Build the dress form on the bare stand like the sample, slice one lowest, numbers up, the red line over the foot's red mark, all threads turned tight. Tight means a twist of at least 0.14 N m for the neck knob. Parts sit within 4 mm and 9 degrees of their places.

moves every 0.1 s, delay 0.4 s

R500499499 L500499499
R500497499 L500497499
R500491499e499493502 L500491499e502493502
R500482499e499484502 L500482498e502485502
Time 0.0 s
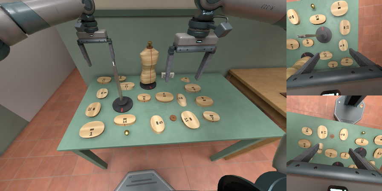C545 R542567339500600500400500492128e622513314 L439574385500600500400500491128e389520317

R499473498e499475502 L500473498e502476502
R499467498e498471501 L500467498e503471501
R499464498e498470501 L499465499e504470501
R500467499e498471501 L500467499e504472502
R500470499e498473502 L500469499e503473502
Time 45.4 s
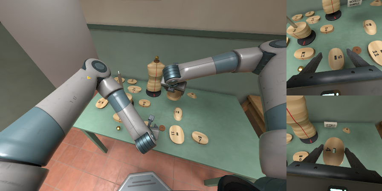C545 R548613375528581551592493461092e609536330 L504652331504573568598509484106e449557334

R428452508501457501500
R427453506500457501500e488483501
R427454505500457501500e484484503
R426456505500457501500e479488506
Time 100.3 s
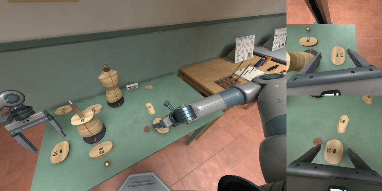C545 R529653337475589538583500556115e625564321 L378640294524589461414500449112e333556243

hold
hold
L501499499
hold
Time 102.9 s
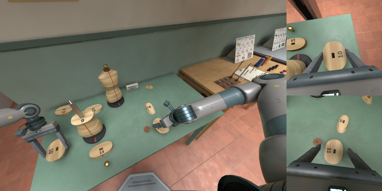C545 R529653337475589538583500556115e626564321 L378650292521590461412500452092e333559244

L530422508499463499500
L530422509499463499500
L530422510499463499500
L531423513500463499500
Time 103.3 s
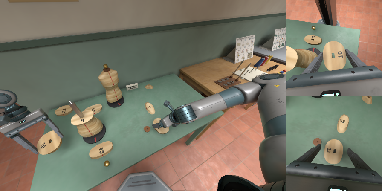C545 R529653337475589538583500556115e626564321 L384628294533590470433500426092e332556236

L533425516500463499500
L535428522500463498500
Re500501500 L537434528500464498500e502481525
L538447538500465498500
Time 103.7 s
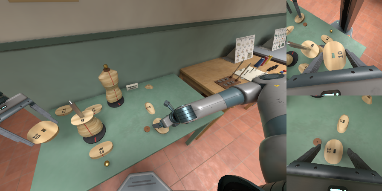C545 R529653337475589538583500556115e626564321 L395600298542590488474500404092e332552229

L539463547500467499500
L539481553501472500500
L535499551501479500500
L525512537501487499500
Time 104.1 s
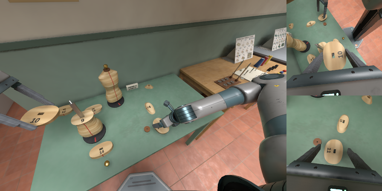C545 R529653337475589538583500556115e625565322 L404581304544589504509500400092e332550232

L514518521
L505515507
hold
hold
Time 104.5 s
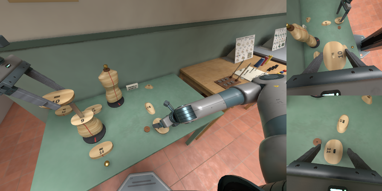C545 R529653337475589538583500556115e625565321 L416576321541590517538500408092e334542247

hold
hold
hold
L500502499
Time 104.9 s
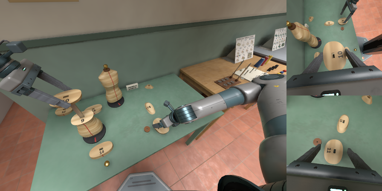C545 R529653337475589538583500556115e626565321 L418580324541589519542500409092e335543251

L500505500
L500511500501500501500
L500516500e500502499
L501521499e499503497
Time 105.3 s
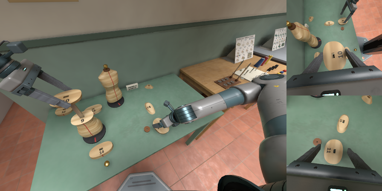C545 R529653337475589538583500556115e626565321 L418580324541589519542500409092e335543251

R501500499 L501526499
R501505499 L501538498
R500512500 L500551499
R500523501e497514501 L500561499
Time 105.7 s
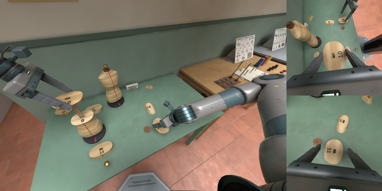C545 R529653337475589538583500556115e626565321 L418584325541589519542500409092e334543251

R500531501e495519501 L501564499
R500531500 L501555499
R501525499 L501541499
R501514499500499501500 L501523499500500500500
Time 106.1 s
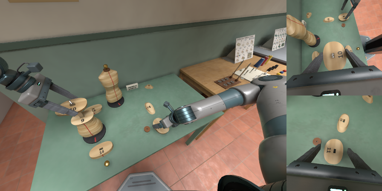C545 R529657337475589538583500556115e625567321 L418600325541589519542501409092e334548249

R501507499500499501476 L501510499500500500526
hold
hold
hold
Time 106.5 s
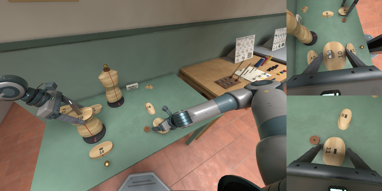C545 R529665337475589538583500556115e624572321 L418615324541589519542501409092e333552248

hold
hold
R500497499 L500497499
R501488500500500500494 L497491497
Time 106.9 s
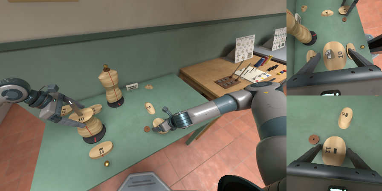C545 R529666337474589537583500556095e624573320 L418617325541589519542500409118e333552248

R499476500 L491482496
R492459499500498500500e496472508 L479470497500500501500
R483445496500494500500e489461513 L466462502
R467437495500488500500e478452521 L451466514499501503500
R454435493500482499500e468446526 L440477525498501505509e499494498
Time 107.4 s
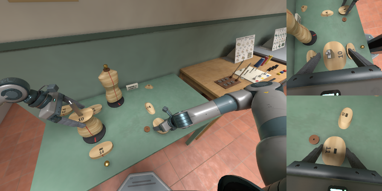C545 R529666337474589537583501556095e625573320 L418616324541589519542500409118e333552248

R444437492500477499500e459444528 L435494534498502506500e502495512
R439440491500475500500e454442526 L434509539498502507500e504498519
R436441490500475500500e451442522 L435522540498502507500e503500525
R435443490500475501500e450443518 L438532538499502508500e506502526
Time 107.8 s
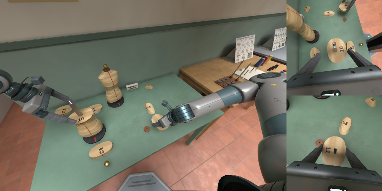C545 R522648337471589535578500563095e620558326 L405605326539590519541501409119e332550243

R434444489500475501500e448445513 L441540536499502508500
R434445489500474501500 L443546534499502508500
R434445489500474501500 L445551533499502508500
R434445489500475501500 L447554532499502508500
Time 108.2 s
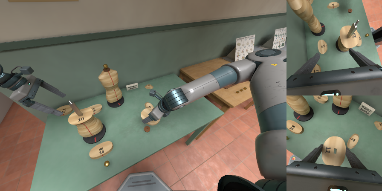C545 R505630335464589528561500579095e608544333 L387606337535592516539501408127e333549247

R433445489500475501500 L448555532500502509500e511512539
R433445489500475501500 L450556532500502509500e514513541
R433446489500475501500 L454556530500502508500
R433447489500475501500 L459555528500501506500
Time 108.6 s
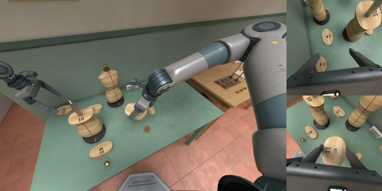C545 R481610331458589515532500595095e587523337 L366622350528595513536502407127e336552258

R432449488500475501500 L471547522
R431452488500474501500 L482536515
R428458487500474501500e427504499 L493522508501500502500
R427465487500475501500e422509496 L498510503
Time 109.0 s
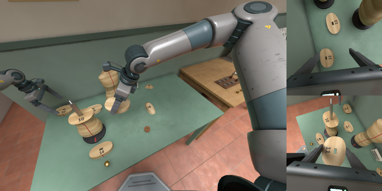C545 R459593328455589502505500600095e569515338 L350640361521597511534504406127e341557271

R428480488501479501500e421513492
R434496489501484501500e427519491
R453512493e448520493
R474519496e470517497
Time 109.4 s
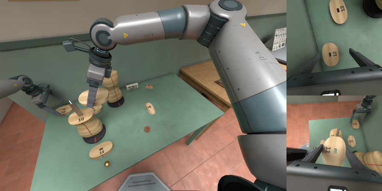C545 R436578325457590488475501597095e547516337 L344652366519598511533504406127e344562277

R491516499
R500508499500500501500
hold
hold
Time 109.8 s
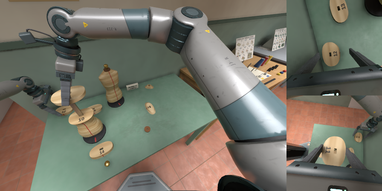C545 R416577322460590481459501591095e528521335 L344653366518598512533505406127e345562277

hold
hold
hold
hold
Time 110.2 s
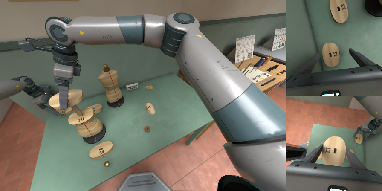C545 R414580322459589481458500591095e527523336 L344653366518598512533505406127e344562277

hold
hold
R502499499
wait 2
R501501499501499500500 L501503501
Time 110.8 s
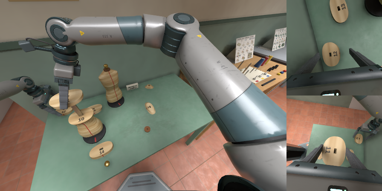C545 R414580322459589481459500591095e527523336 L344653366518598512533505406127e345562277

R501504499 L500510504
R500510499 L499522505
R501515499 L499531505500500501500
R501520499 L499531503
R501523499 L501525501
R501532499 L501514498500500500500
R502541498 L503506495499500500500
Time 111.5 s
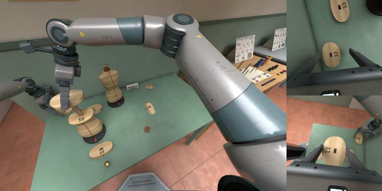C545 R414582322459589481458500591095e527523336 L343656367518598512533505406127e346564279

R502552499 L504502491496500499500
R502556499 L506500487494500498484
R502550499 L506500486492500497500
R502537499 L505499487492500497500
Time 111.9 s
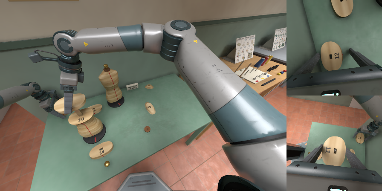C545 R414589322459589481458500591095e527528337 L343665368518598511533505406127e348568282

R502520499 L504499491494500498500
R502509499500500500525 L503498494497500499478
hold
hold
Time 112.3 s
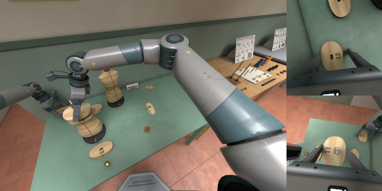C545 R414608322459589481458500591095e526539339 L344666365520598505534498406111e349569283

L501498499
R501497499 L501497499500500500497
R505490501 L502489496500500500497
R511480502 L504478493
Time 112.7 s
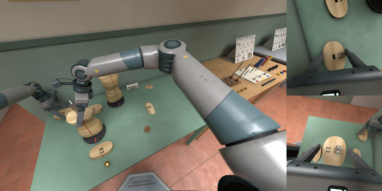C545 R414612322459589481458500591120e526541339 L345666363522598501533494406092e350569284

R524468501e522478503 L509460488
R538462496e535474505 L517445484500499500500
R554469485e548473506 L529436482
R566483475 L540434480e485468474
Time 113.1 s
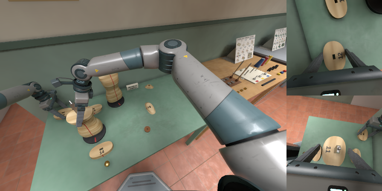C545 R415610322459589481458500591120e528540339 L345664362522598501533494406092e349568283

R572502469500500499500 L549436482499499499500
R574516468500500499466 L553438483499498499500
R573528469 L554438485499498499500
R572535472 L552437487499498499500
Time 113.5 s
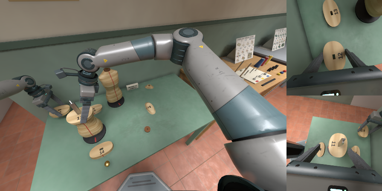C545 R427601320459589481458499591120e537532341 L351648358521598502534494406092e344561276

R571541474 L550434488
R570543476499499498500e552522501 L548432489499498499500
R567544477e549523499 L546430489
R563542479 L545430489500498500500
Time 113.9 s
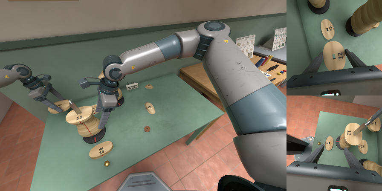C545 R450605311459589482458499591086e556528342 L367628353521598502536494407092e340552268

R551534483 L545431488
R538525487500500499500 L546432486500499500500e509472512
R522514492 L549435481499499499500e509470510
L550440475499498499500
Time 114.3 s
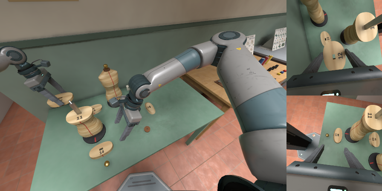C545 R474622303460590482458500591086e578537342 L383604349521598502538494408092e340543267

L552452465
L552465457
L549483451500499500500
L543497453
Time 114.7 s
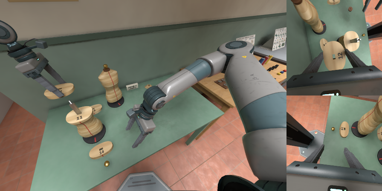C545 R483628300460590482458500591086e585542341 L396585345521598503540494408092e341537269

L530511464499499499500
L518517479
L508515491
hold
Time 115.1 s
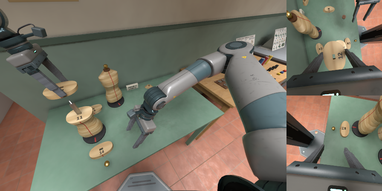C545 R484629299461590482458500591086e586543341 L414575330520598504542495409092e342530269

hold
hold
hold
hold
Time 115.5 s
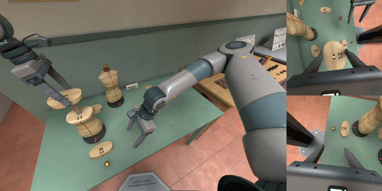C545 R484629300461590482458500591086e586543341 L418580325522598503542493409092e342532268

L501499499
L501500499
R501500499
hold
hold
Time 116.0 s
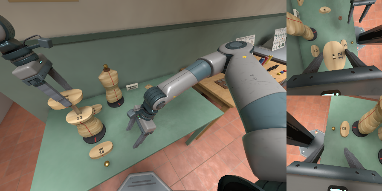C545 R484629300461590482458500591086e586543341 L418580325522598503542493409092e342532268

hold
L501501499500501500500
L502504500
L502509500
L502514500e500503501
L501517499
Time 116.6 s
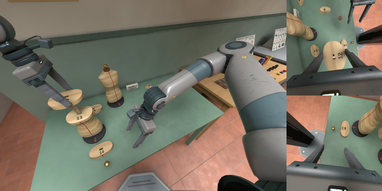C545 R484629300461590482458500591086e586543341 L418580325522598503542493409092e342532268

L501520499
L501526499
L501534499
L501543499
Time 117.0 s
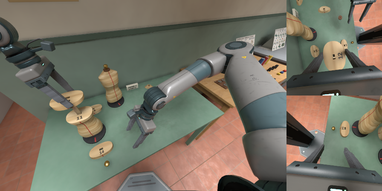C545 R484629300461590482458500591086e586543341 L419584325522598502541493409092e341533268

L501548499
L501543499e498516501
L501532499e499510501
L501518499
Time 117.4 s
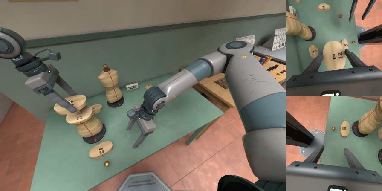C545 R484628300461590482458500591086e586542341 L418591325522598502541493409092e341536268

L501507499501500500528
hold
L501499499
hold
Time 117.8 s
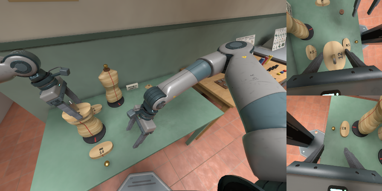C545 R484629300461590482458500591086e586543341 L419606325522598502541493409092e340542267

L501498499
L499490499
L498480499
L502464504
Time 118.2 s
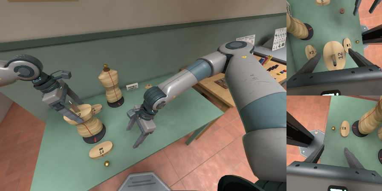C545 R484629300461590482458500591086e586543341 L418608325522597503541494409120e340542267

L509453510501500499500
L524447521503500497500
L538446530505500495500e519474532
L549449537506500493500e524472538
L555452540507500492489
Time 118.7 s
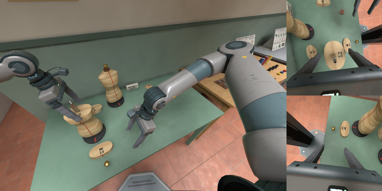C545 R484629300461590482458500591086e586542341 L418603325522597503541494409120e340541266

L558456542507500491500
L559458542507500491500
L557460542507500492500
L554463539506500493500e534481537
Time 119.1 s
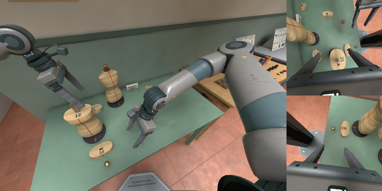C545 R484629300461590482458500591086e586543341 L430584336528596508541496409120e347530278

L544470531505500495500
L533478522
L519487512
L509493505
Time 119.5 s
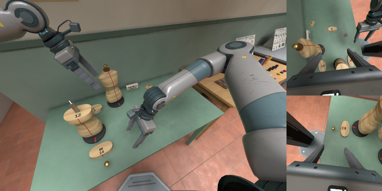C545 R484629299461590482458500591086e585543341 L448571349536592515540499409109e358524292

hold
hold
hold
hold
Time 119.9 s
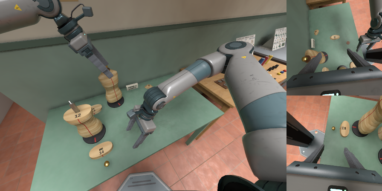C545 R484629299461590482458500591086e585543341 L458564357539590517540500409109e364520297

B501499503
B502496511
B505492523
B508488536
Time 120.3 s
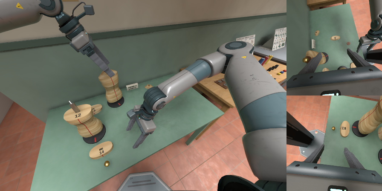C545 R484629299461590482458500591086e585543341 L459564357539590518541500409109e364520297

B511484548
B513480559
B515477567
B516475574
